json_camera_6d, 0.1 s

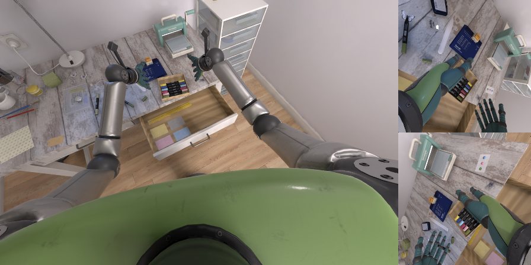R -86 -324 699, -92 6 38, 34 -32 88, 48, tips 69 88 87, 34 145 95, 6 157 98, -23 148 94, -49 122 84. L -211 -302 680, 77 -37 52, 58 8 -81, 47, tips 68 -87 87, 34 -145 95, 6 -154 102, -23 -148 94, -49 -122 85. Camera 1427, 0 -39 -92
{"right": {"position": [-0.086, -0.324, 0.699], "rotation": [-0.171, -0.946, -0.275, 0.340, -0.319, 0.885], "gripper": 0.048, "thumb": [0.069, 0.088, 0.087], "index": [0.034, 0.145, 0.095], "middle": [0.006, 0.157, 0.098], "ring": [-0.023, 0.148, 0.094], "little": [-0.049, 0.122, 0.084]}, "left": {"position": [-0.211, -0.302, 0.680], "rotation": [-0.261, -0.924, -0.278, 0.581, 0.079, -0.810], "gripper": 0.047, "thumb": [0.068, -0.087, 0.087], "index": [0.034, -0.145, 0.095], "middle": [0.006, -0.154, 0.102], "ring": [-0.023, -0.148, 0.094], "little": [-0.049, -0.122, 0.085]}}

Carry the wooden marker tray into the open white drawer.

{"right": {"position": [-0.106, -0.333, 0.714], "rotation": [-0.207, -0.959, -0.196, 0.297, -0.252, 0.921], "gripper": 0.048, "thumb": [0.068, 0.087, 0.087], "index": [0.034, 0.146, 0.093], "middle": [0.006, 0.157, 0.098], "ring": [-0.023, 0.147, 0.094], "little": [-0.049, 0.124, 0.081]}, "left": {"position": [-0.198, -0.312, 0.699], "rotation": [-0.271, -0.940, -0.207, 0.559, 0.021, -0.829], "gripper": 0.047, "thumb": [0.068, -0.087, 0.087], "index": [0.034, -0.146, 0.094], "middle": [0.006, -0.157, 0.097], "ring": [-0.023, -0.148, 0.094], "little": [-0.050, -0.123, 0.081]}}
